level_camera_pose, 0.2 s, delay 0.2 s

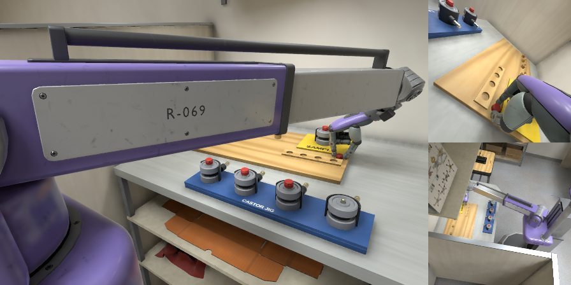R 343 338 667, 0 100 0, -81 0 59, 0, tips 15 33 122, 16 62 122, 7 33 81, -8 30 73, -16 31 64. Base. Camera 365, -3 39 92, 100 7 0
R586585417500600500419500559000t500500500i500500500m500500500r500500500l500500500 B500500500

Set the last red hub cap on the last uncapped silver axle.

R582571409500600500421500561000t501510497i501492498m500498494r500498494l500499496
